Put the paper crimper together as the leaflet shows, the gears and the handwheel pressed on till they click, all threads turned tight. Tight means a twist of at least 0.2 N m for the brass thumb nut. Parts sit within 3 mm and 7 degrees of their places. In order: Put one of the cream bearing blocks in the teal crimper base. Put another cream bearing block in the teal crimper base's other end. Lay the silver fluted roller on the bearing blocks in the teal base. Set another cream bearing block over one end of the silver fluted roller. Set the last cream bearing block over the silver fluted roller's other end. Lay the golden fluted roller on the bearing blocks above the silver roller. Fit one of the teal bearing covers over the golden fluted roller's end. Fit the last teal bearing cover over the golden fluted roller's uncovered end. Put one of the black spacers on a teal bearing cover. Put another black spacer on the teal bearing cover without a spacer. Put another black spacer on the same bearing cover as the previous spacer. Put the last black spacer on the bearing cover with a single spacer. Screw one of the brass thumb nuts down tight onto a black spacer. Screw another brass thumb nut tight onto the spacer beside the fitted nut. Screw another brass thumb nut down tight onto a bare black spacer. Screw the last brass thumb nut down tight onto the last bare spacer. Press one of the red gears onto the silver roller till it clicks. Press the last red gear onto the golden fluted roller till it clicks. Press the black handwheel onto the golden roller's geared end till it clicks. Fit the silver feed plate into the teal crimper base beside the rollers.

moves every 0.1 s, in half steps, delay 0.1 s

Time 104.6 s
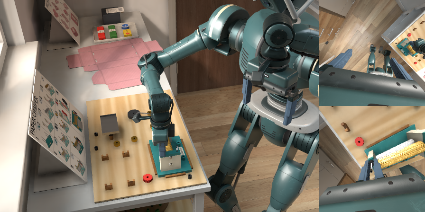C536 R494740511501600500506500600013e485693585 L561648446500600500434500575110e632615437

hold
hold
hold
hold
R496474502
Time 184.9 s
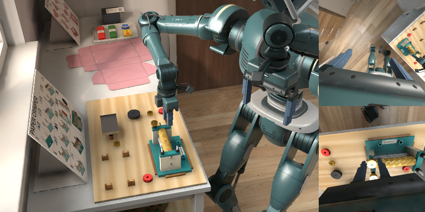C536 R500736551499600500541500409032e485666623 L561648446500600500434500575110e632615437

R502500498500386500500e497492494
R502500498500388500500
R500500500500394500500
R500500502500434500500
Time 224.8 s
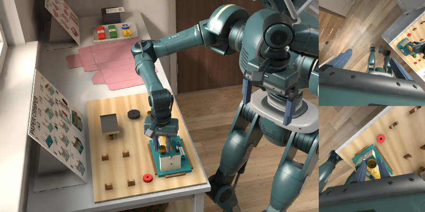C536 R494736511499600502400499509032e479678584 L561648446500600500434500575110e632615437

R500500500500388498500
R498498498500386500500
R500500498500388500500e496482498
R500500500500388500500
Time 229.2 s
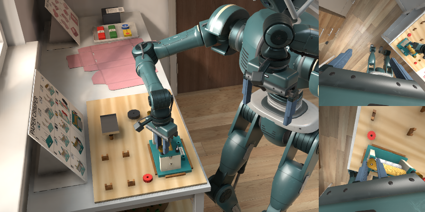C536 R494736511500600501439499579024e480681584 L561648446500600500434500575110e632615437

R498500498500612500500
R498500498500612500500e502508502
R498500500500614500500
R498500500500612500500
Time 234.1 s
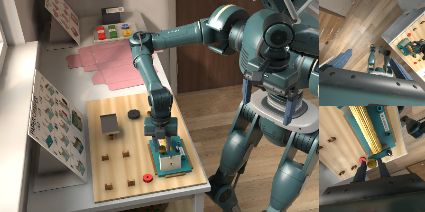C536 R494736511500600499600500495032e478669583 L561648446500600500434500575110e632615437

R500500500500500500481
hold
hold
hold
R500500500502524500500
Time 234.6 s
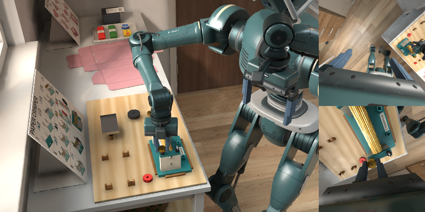C536 R494736511500600499600500495024e478669583 L561648446500600500434500575110e632615437

R498500500502568500500
R498500500500602500500
R498500500500612500500
R498500500500612500500
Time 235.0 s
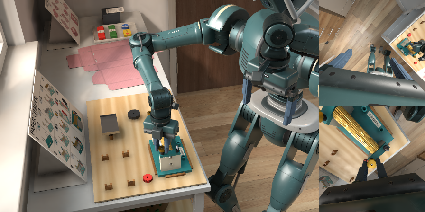C536 R494736511500600500589500455024e478670583 L561648446500600500434500575110e632615437

R498500500500614500500
R498500500500614500500
R498500500500612500500
R498500502500612500500e502504498
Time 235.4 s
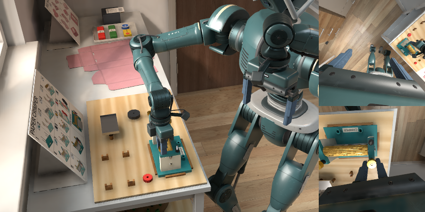C536 R494736511499600500527500404024e478672583 L561648446500600500434500575110e632615437

R500500502500614500500
R500500502500614500500
R500500502500614500500
R500500502500614500500
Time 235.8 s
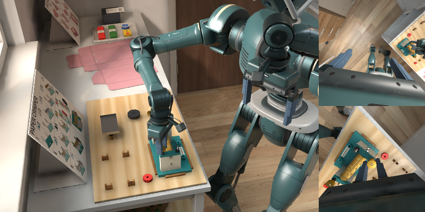C536 R494736511499600501448500414024e478674584 L561648446500600500434500575110e632615437

R500500502500614500500
R500500500500612500500
R500500500502612500500
R500500500500612500500
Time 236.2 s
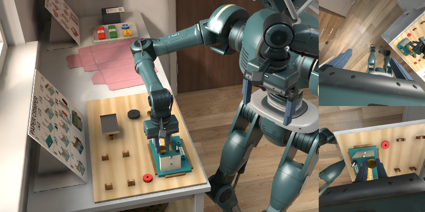C536 R494736511500600501402500480024e479677584 L561648446500600500434500575110e632615437

R500500500500612500500
R500500500500614500500e502508502
R500500500500612500500
R500500500500612500500
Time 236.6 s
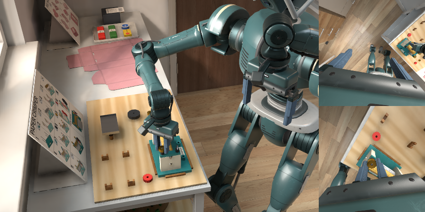C536 R494736511500600501419500558024e480680584 L561648446500600500434500575110e632615437

R500500500500612500500
R500500500500612500500
R500500500500614500500
R500500500500612500500
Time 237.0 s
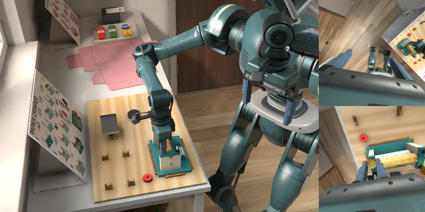C536 R494736511500600500487500599024e481683585 L561648446500600500434500575110e632615437

R500500500500614500500
R498500500500614500500e504512500
R498500500500614500500
R498500500500588500500
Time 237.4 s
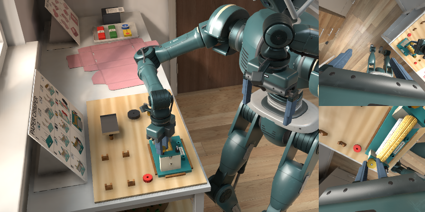C536 R494737511500600500564500577024e482686585 L561648446500600500434500575110e632615437

R498500500500546500500
hold
hold
hold
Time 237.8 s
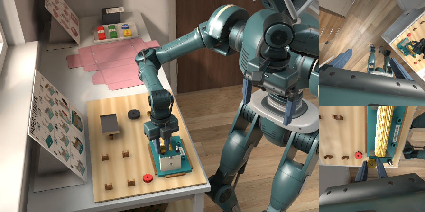C536 R494737510500600500589500545024e483688585 L561648446500600500434500575110e632615437

R500500500500500500510
R500500500500500500508
hold
hold
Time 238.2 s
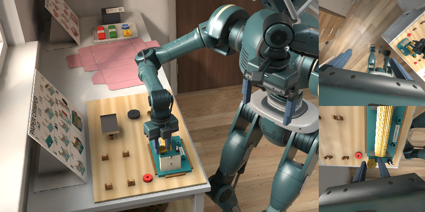C536 R494737511500600500589500545032e483688585 L561648446500600500434500575110e632615437

R500500500500474500500
R500500500500432500500
R500500500500400500500
R500500502500392500500
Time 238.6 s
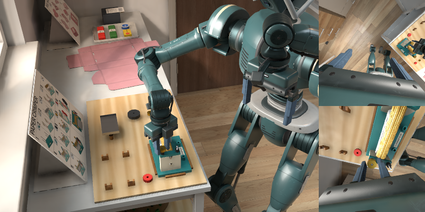C536 R494737511500600500571500571032e482687585 L561648446500600500434500575110e632615437

R500500502500390500500
R502500500500390500500
R502500500500388500500
R500500500500388500500
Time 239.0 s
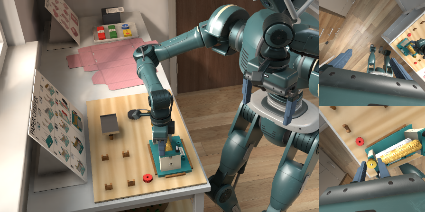C536 R494737511500600500498500600032e481684585 L561648446500600500434500575110e632615437

R500500502500390500500
R498498502500390500500e494478499
R500500502500390500500
R498500500500388500500
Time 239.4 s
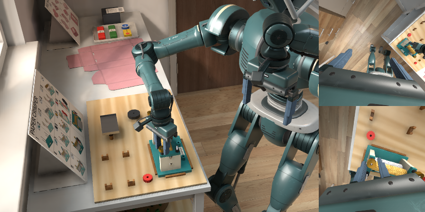C536 R494736511500600501427499568032e480680584 L561648446500600500434500575110e632615437

R500500500500388500500
R498500500500390500500
R500500500500392500500
R498500500500390500500
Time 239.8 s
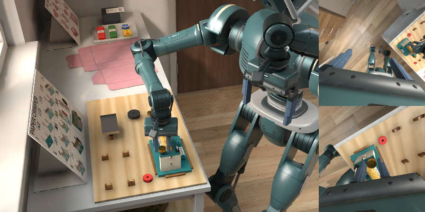C536 R494737511500600501400500494032e479677584 L561648446500600500434500575110e632615437

R498498498500388500500
R498500500500390500500
R500500500500390500500
R500500500500390500500
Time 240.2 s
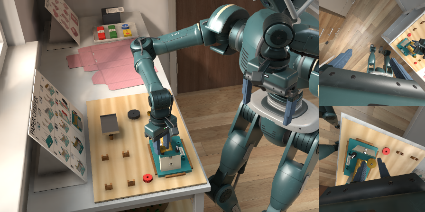C536 R494737511499600501435500424032e479675584 L561648446500600500434500575110e632615437

R500500498502388500500
R500500498500390500500
R500500498500390500500
R500500500500388500500e498486496
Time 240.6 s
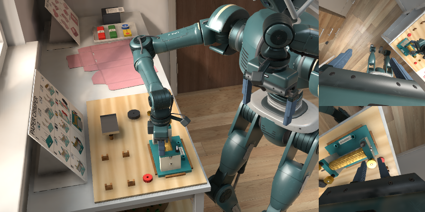C536 R494737511499600500510500400032e478673584 L561648446500600500434500575110e632615437

R500500498500390500500
R500500498500390500500
R500500500500412500500
R500500502500456500500
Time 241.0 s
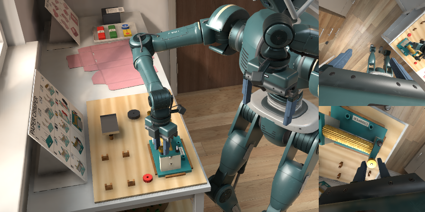C536 R494736510499600500572500431032e478671583 L561648446500600500434500575110e632615437

hold
hold
R500500498
R500500498500500500481
hold
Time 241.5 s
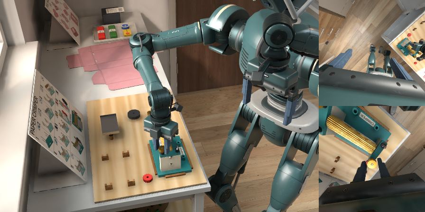C536 R494737511499600499584500446032e478670583 L561648446500600500434500575110e632615437

hold
hold
R500500500502526500500
R500500500502570500500
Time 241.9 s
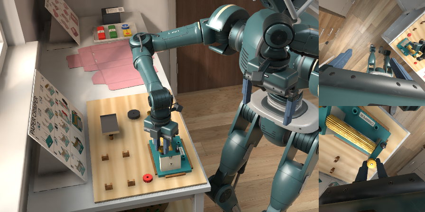C536 R494737510499600499584500446024e478670583 L561648446500600500434500575110e632615437

R500500502500602500500
R500500502500610500500
R500500502500612500500
R500500502500614500500e500502502
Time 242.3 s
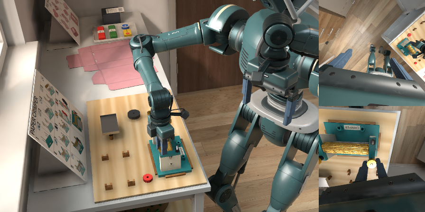C536 R493737511499600500536500407024e478672583 L561648446500600500434500575110e632615437

R500500500500612500500
R500500500500612500500
R502500500500612500500
R502500500500614500500
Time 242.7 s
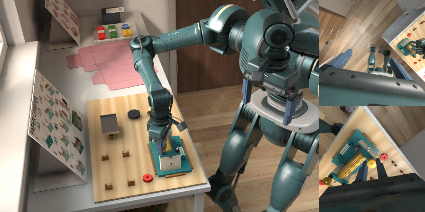C536 R493737511499600501466500406024e478674584 L561648446500600500434500575110e632615437

R502500500500614500500
R502500500500614500500
R502500500500612500500
R502500498500614500500
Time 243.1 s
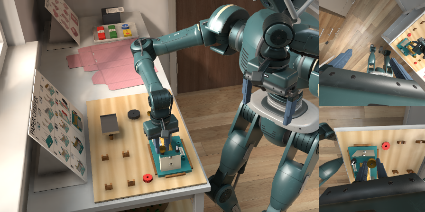C536 R494737511500600501404500471024e479676584 L561648446500600500434500575110e632615437

R500500498500612500500
R500500498500614500500
R500500498500614500500
R500500498500614500500e502508500
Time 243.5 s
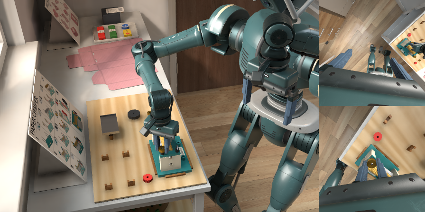C536 R494737511500600501414500551024e480679584 L561648446500600500434500575110e632615437

R500500498500614500500
R500500498500614500500
R498500498500614500500
R498500498500614500500
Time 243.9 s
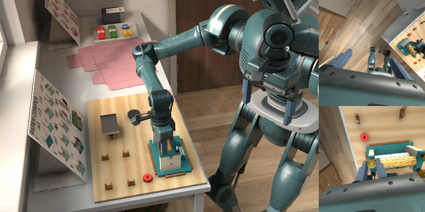C536 R494737511500600501479500598024e481682584 L561648446500600500434500575110e632615437

R498500498500590500500
R498500500500548500500
hold
hold
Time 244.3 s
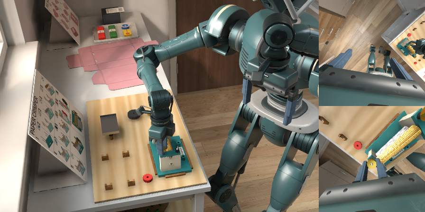C536 R494737511501600500538500593024e481684585 L561648446500600500434500575110e632615437

R500500500500502500512
hold
hold
hold
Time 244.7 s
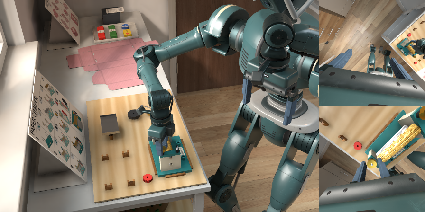C536 R494737511500600500539500592036e481684585 L561648446500600500434500575110e632615437

hold
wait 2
R499478506500496500500
R496456521500490500504
R490450557500466500500
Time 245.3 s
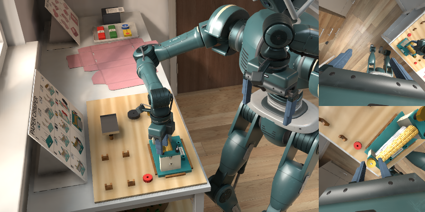C536 R494734512501600500537500593036e481684585 L561648446500600500434500575110e632615437

R488462596500442500500
R484480618500428500500
R483494624500424500500
R483504624502426500500
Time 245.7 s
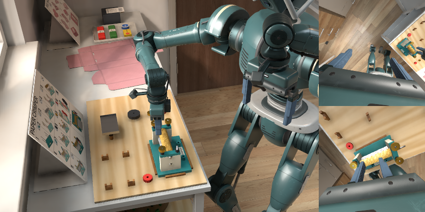C536 R491727532500600500497500600040e480677603 L561648446500600500434500575110e632615437

R483508626502426500500
R483512626502424498500
R483516624500424498500
R483520622500424500500
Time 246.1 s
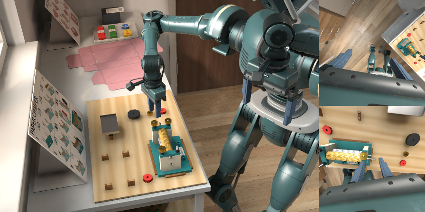C536 R487729558501600501445500584040e489668629 L561648446500600500434500575110e632615437

R483524624500424500500
R482534620500424500500
R484544614502426500500
R485558602502428502500
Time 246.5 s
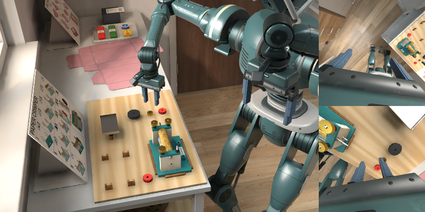C536 R483735584501600501410501543040e505655648 L561648446500600500434500575110e632615437

R487568584500432500500e524484514
R492566555500450500500
R495554527500470500500
R501536508500486500500
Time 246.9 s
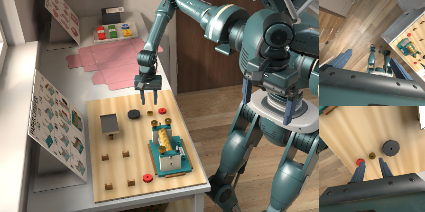C536 R481748599500600501400500503040e511650652 L561648446500600500434500575110e632615437

R500520502
hold
hold
hold
